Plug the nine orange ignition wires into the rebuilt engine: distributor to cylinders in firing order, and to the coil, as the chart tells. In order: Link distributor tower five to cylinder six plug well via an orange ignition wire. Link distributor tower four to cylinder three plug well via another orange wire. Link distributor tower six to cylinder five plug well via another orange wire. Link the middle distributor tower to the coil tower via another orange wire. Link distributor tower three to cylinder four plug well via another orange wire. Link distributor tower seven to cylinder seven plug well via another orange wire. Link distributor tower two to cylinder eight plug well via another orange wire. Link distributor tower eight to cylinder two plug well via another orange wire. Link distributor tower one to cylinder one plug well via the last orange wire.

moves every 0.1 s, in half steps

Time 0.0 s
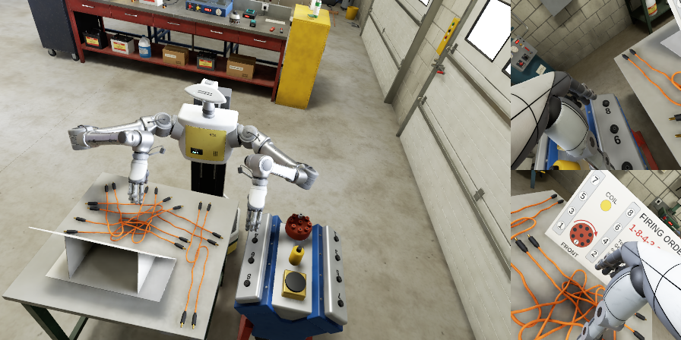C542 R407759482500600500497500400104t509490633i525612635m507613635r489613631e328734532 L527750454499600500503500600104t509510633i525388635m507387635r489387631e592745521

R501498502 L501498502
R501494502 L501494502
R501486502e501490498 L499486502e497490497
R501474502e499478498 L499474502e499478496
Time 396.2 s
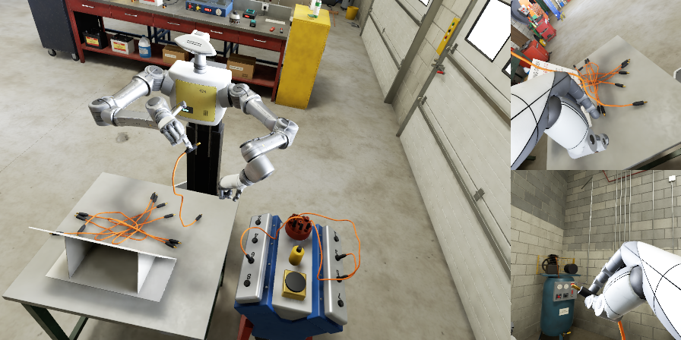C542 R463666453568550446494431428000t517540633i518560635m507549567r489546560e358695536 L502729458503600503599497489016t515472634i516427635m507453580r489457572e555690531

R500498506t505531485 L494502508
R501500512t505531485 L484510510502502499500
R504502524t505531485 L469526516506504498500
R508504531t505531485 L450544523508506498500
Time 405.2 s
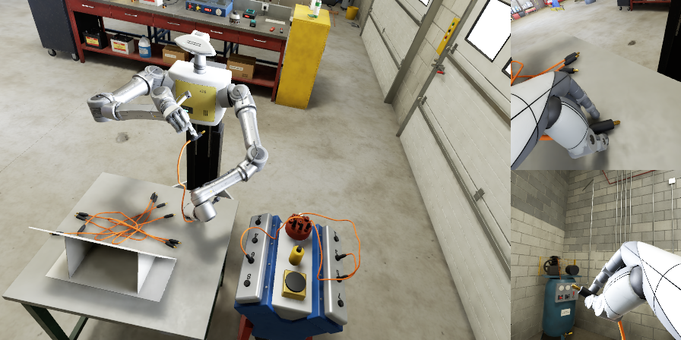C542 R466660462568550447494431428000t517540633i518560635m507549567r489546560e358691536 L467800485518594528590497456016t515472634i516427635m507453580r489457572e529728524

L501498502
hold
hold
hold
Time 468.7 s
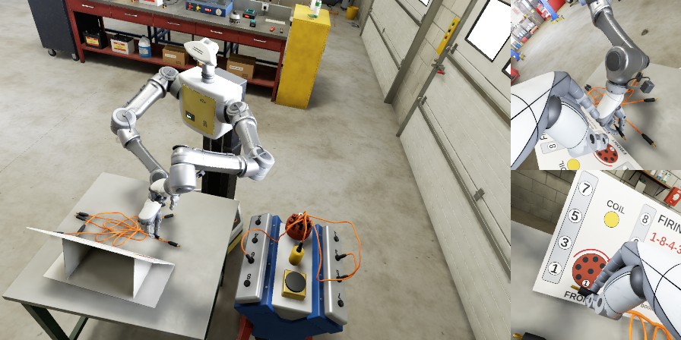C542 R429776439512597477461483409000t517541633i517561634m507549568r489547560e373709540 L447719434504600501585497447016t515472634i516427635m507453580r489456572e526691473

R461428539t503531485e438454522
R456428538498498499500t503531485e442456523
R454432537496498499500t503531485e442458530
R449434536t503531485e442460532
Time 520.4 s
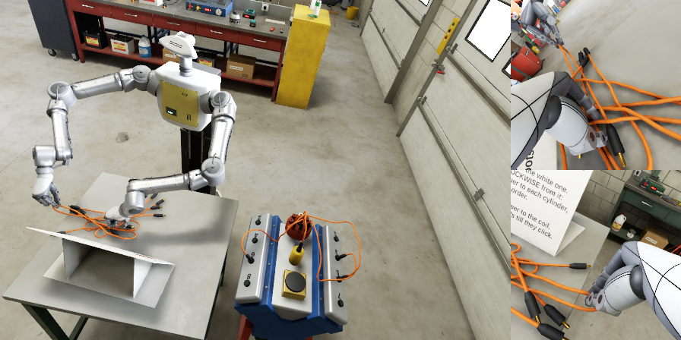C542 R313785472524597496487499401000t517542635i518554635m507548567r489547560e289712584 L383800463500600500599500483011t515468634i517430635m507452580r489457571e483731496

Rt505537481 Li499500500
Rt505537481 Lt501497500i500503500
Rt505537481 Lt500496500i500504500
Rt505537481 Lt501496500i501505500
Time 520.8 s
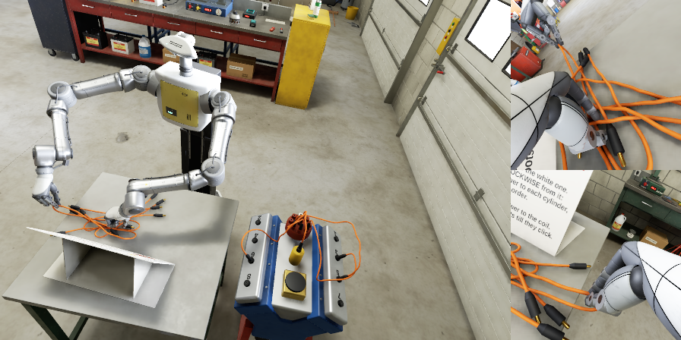C542 R313785472524597496487499401000t517542635i518554635m507548567r489547560e289712584 L383800463500600500599500483007t516466634i516432635m507452580r489457571e483731496

Rt505537481 Lt501496500i501505500
Rt505537481 Lt501496500i501505500
Rt505537481 Lt500496500i500505500
Rt505537481 Lt500496500i500505500
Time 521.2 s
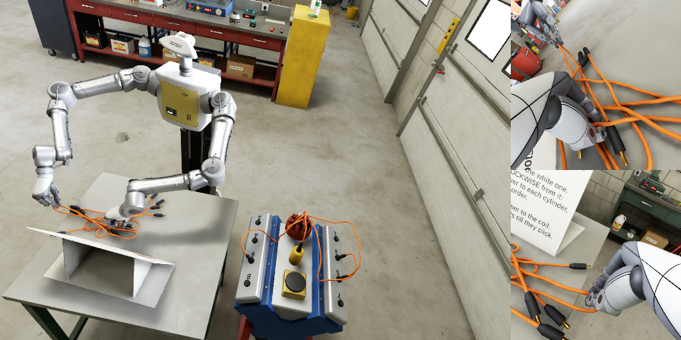C542 R313785472524597496487499401000t517542635i518554635m507548567r489547560e289712584 L383800463500600500599500483000t517462634i517437636m507452580r489457571e483731496

Rt505537481 Lt501496500i501506500
Rt505537481 Lt501496500i501506500
Rt505537481 Lt501495500i501508499
Rt505537481 Lt501494500i501509498
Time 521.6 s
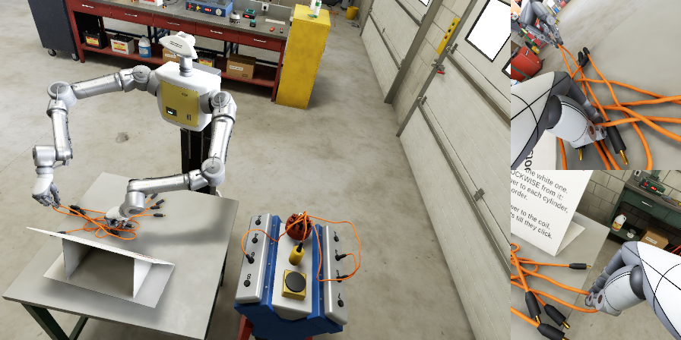C542 R313785472524597496487499401000t517542635i518554635m507548567r489547560e289712584 L383800463500600500599500483000t517461635i517440637m507452580r489457571e483731496

Rt505537481 Lt501496499i501507498
Rt505537481 Lt502484495i503518494m500501498r500500498
Rt505537481 Lt503479492i504523491m500500496r500500497
Rt505537481 Lt502479493
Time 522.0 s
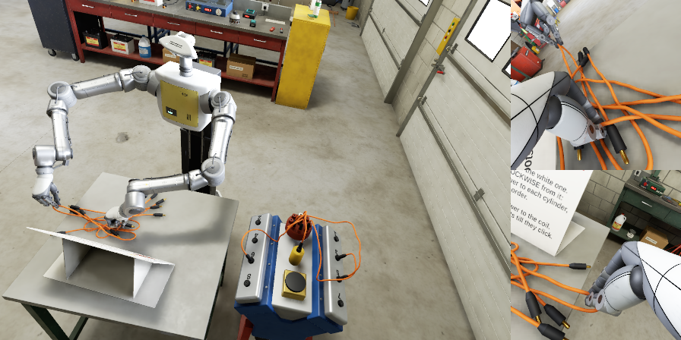C542 R313785472524597496487499401000t517542635i518554635m507548567r489547560e289712584 L383800463500600500599500483000t517460635i518445636m507453577r489457569e483731496

Rt505537481 Lt502479492i503519492m500500497r500500497
Rt505537481 Lt502479492m500500497r500500497
Rt505537481 Lt502479492m500500497r500500497
Rt505537481 Lt502480493m500500497r500499497
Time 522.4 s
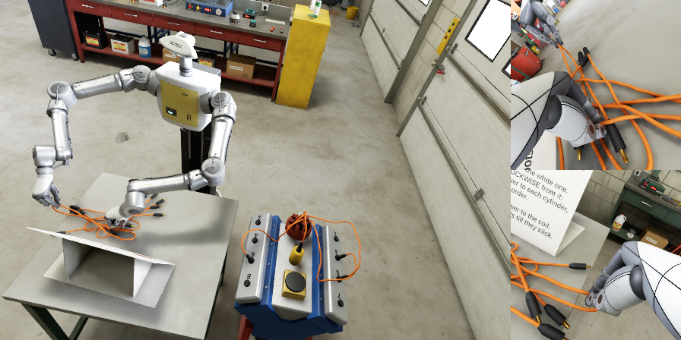C542 R313785472524597496487499401000t517542635i518554635m507548567r489547560e289712584 L383800463500600500599500483000t517459635i520444636m507453573r489457566e483731496

Rt505537481 Lt502479493m500500497r500499497
Rt505537481 Lt502479492i502521491m500500497r500499497
Rt505537481 Lt502478492m500500497r500499497
Rt505537481 Lt503477491i503522490m500500497
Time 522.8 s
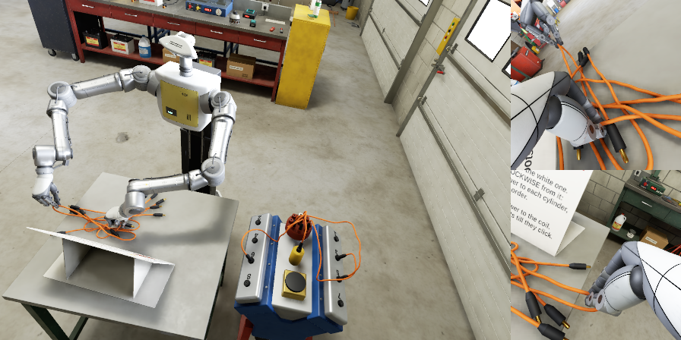C542 R313785472524597496487499401000t517542635i518554635m507548567r489547560e289712584 L383800463500600500599500483000t517459635i519444636m507453570r489455562e483731496

Rt505537481 Lt503476491i503523490m500499498r500499498
Rt505537481 Lt503476491m500499498r500498499
Rt505537481 Lt503475490i504523489
Rt505537481 Lt502479492i503519492r500499499
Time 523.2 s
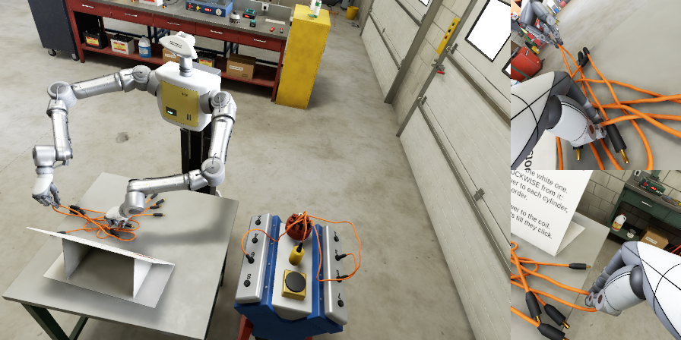C542 R313785472524597496487499401000t517542635i518554635m507548567r489547560e289712584 L383800463500600500599500483000t517460635i518445636m507452568r489453560e483731496

Rt505537481 Lt502479492
Rt505537481 Lt502477492i503521491
Rt505537481 Lt502480493i502519492
Rt505537481 L502494501t502480493
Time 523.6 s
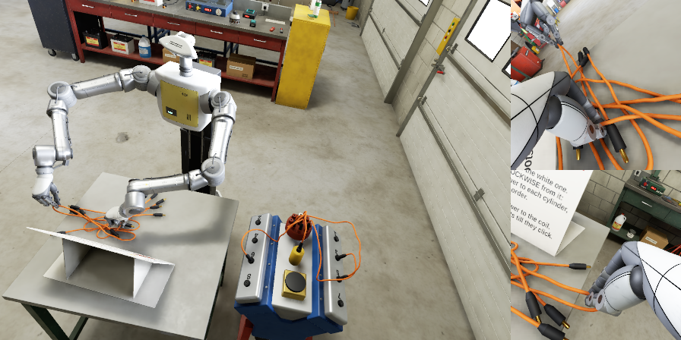C542 R313785472524597496487499401000t517542635i518554635m507548567r489547560e289712584 L383800463500600500599500483000t517459635i520445636m507452567r489453560e483731496

Rt505537481 L504490501t502479493e497490497
Rt505537481 L506482500t502480493i501519492
Rt505537481 L506474500t502480493
Rt505537481 L510470499t502480493
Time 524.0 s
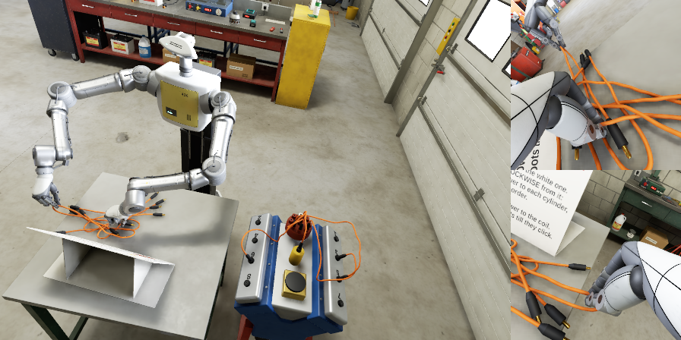C542 R313785472524597496487499401000t517542635i518554635m507548567r489547560e289712584 L383796463500600500599500483000t517460635i519446635m507452567r489453560e484728495

Rt505537481 L515470500t503478492i503519492
R499496504t505537481 L518478499t503473489i504523489
R493494506t505537481 L526486497500498500500t504469487i505526487
R489492507t505537481 L531494498t504465485i506529484
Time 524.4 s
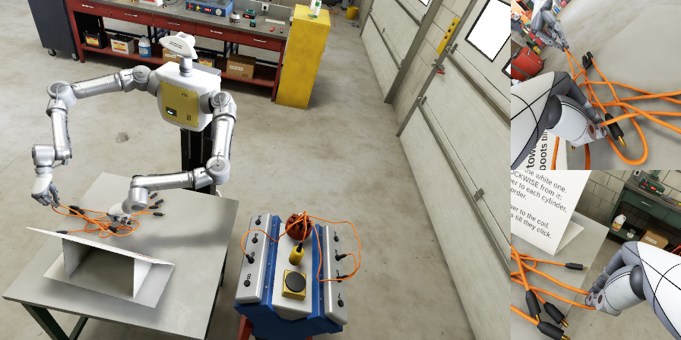C542 R312785472524597496487499401000t517542635i518554635m507548567r489547560e289712584 L387793462500600500599500484000t517460635i519447635m507452567r489453560e488726495

R486488508502502499500t505537481 L532496498t505463482i507533481
R484488508t505537481 L532496498t505460480i507536478
R484488508t505537481 L532496498t505460480
R488492509t505537481 L526496497t505460480
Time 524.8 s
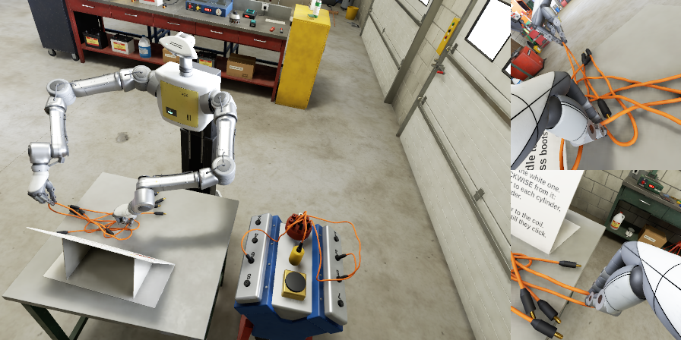C542 R308783473524597497487500401000t517542635i518554635m507548567r489547560e288710585 L394793461500600499599500484000t517459635i519447635m507452567r489453560e494726495

R491494506t505537481 L518496499t505460480
R497496505t505537481 L511498501t505460480
Rt505537481 L506498500t505460480
Rt505537481 Lt505460480
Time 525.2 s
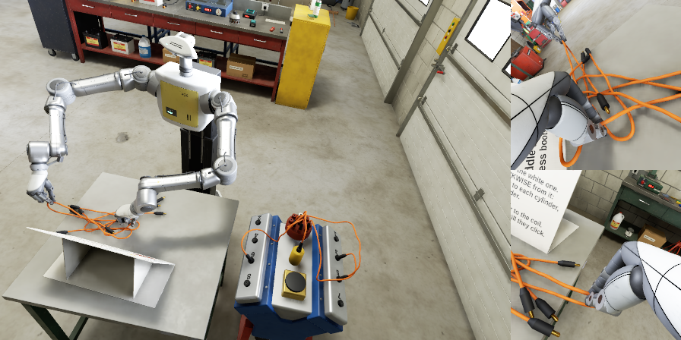C542 R307783474524597497487500401000t517542635i518554635m507548567r489547560e287709586 L395792461500600500599500484000t517459635i519447635m507452567r489453560e496726495

Rt505537481 Lt505460480
Rt505537481 Lt505460480
R501494502t505537481 L503500503t505460480
R497490503t505537481 L505502503t505460480
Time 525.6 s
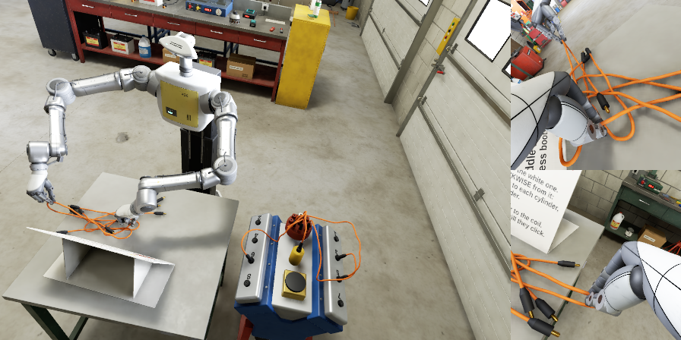C542 R307782474524597497487500401000t517542635i518554635m507548567r489547560e287709586 L395793461500600500599500484000t517459635i519447635m507452567r489453560e496726495

R491484506t505537481 L504506501t505460480
R486478508t505537481 L506510500t505460480
R482472509t505537481 L507514502t505460480
R482468509t505537481 L507514502t505460480
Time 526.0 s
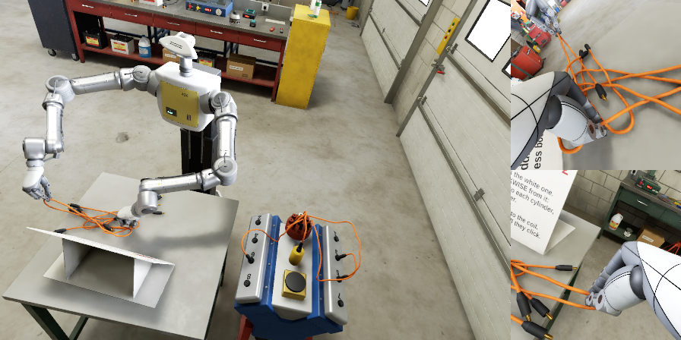C542 R304778475524597497487500401000t517542635i518554635m507548567r489547560e286707588 L396795461500600500599500484000t517459635i519447635m507452567r489453560e496727496

R482466511t505537481 L504510501500502500500t505460480
R482468511t505537481 L504506501t505460480
R480468509t505537481 Lt505460480
R482468509t505537481 L502500501t505460480
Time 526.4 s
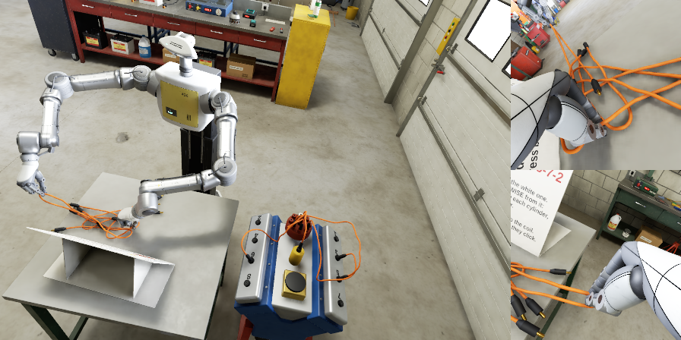C542 R299772476524597497487500401000t517542635i518554635m507548567r489547560e285703590 L397797461500600500598500483000t517459635i519447635m507452567r489453560e496728496

R482468509t505537481 Lt505460480
R482472509t505537481 Lt505460480
R487476507t505537481 Lt505460480
R491482506t505537481 Lt505460480
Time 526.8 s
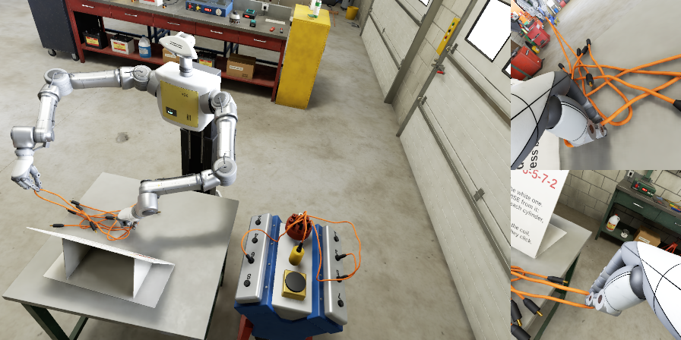C542 R296767478524597497487500401000t517542635i518554635m507548567r489547560e284700592 L396797461500600500599500483000t517459635i519447635m507452567r489453560e496728496

R497490505501500502500t505537481 Lt505460480
Rt505537481 Lt505460480
R502496501t505537481 Lt505460480
Rt505537481 Lt505460480
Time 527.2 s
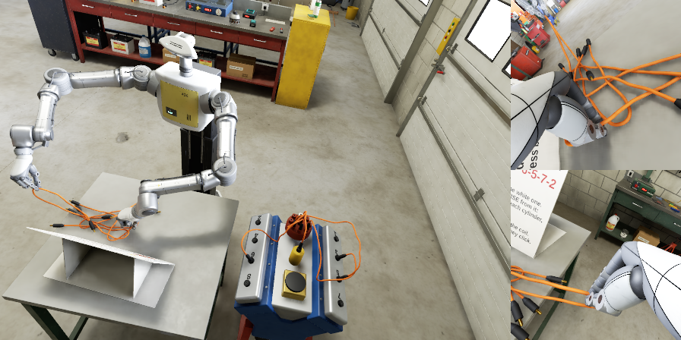C542 R295767478524597497487500401000t517542635i518554635m507548567r489547560e284699592 L396797461500600500599500483000t517459635i519447635m507452567r489453560e496728496

Rt505537481 Lt505460480
Rt505537481 Lt505460480
Rt505537481 Lt505462481i507534480m500500501r500500501
Rt505537481 L502502501t503475489i504520489m500501504r500502504
Rt505537481 L502504501t500496497i500498498m500500507r500501507
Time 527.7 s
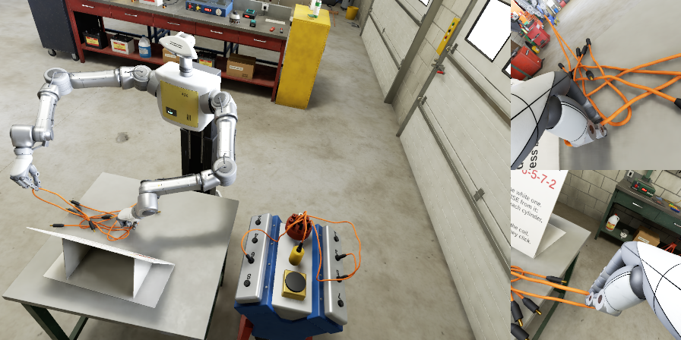C542 R295767478524597497487500401000t517542635i518554635m507548567r489547560e284699592 L396798461500600500599500483000t517459635i518447635m507452570r489454562e495728496

Rt505537481 L502506501501498502500t499508499i498482501m500501511r500503509
Rt505537481 L503506503t498511500i498482501m500501508r500502507
Rt505537481 L503504503t498512501i498484501r500501505
Rt505537481 Lt499505500i499496500m500500502
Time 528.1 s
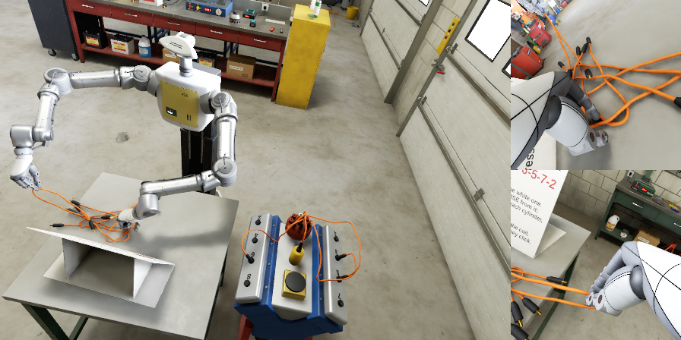C542 R295766478524597497487500401000t517542635i518554635m507548567r489547560e284699592 L397799461500600500599500484012t515469634i517429635m507453579r489456571e496730496

Rt505537481 Lt500501500i500501500
Rt505537481 L501494502t500499500i500502500
Rt505537481 L501484502
Rt505537481 L501472504e496482493
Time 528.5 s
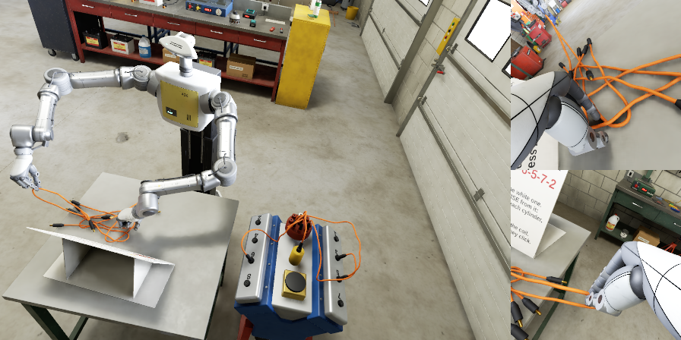C542 R295767478524597497487500401000t517542635i518554635m507548567r489547560e284699592 L396797461500600500599500484011t515469634i517430635m507453580r489456571e496729496

Rt505537481 L500460506
Rt505537481 L500450506
Rt505537481 L496448507
Rt505537481 L490452509
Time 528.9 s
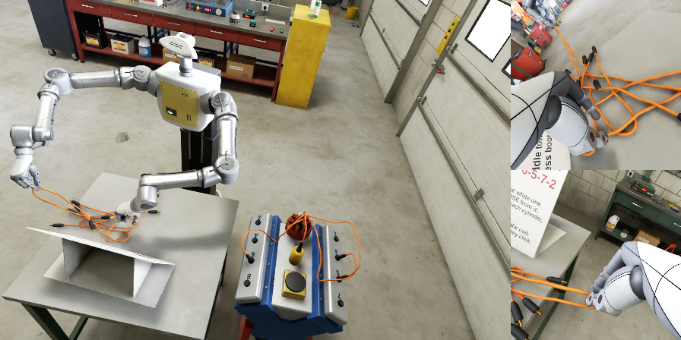C542 R295766478524597497487500401000t517542635i518554635m507548567r489547560e284699592 L395788462500600500599500484011t515469634i517430635m507453580r489456571e497724495

Rt505537481 L477460514500498500500
Rt505537481 L462466522500496500500
Rt505537481 L450476530500494500500
Rt505537481 L443480534500492500500
